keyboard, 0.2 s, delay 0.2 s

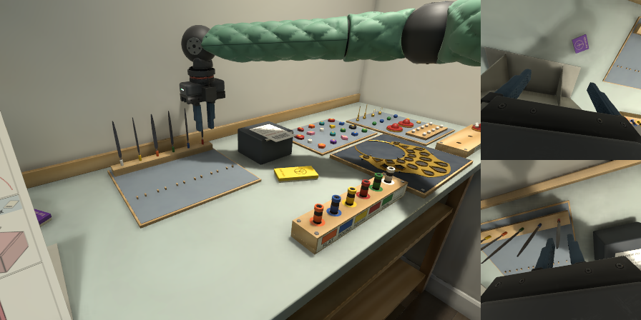R -100 256 733, 0 100 0, 82 0 58, 26. L -427 112 335, 0 100 0, 81 0 58, 110. Base. Camera 349, 0 45 90, 100 1 0

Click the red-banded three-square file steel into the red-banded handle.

R> a5 f3 w6 L> a1
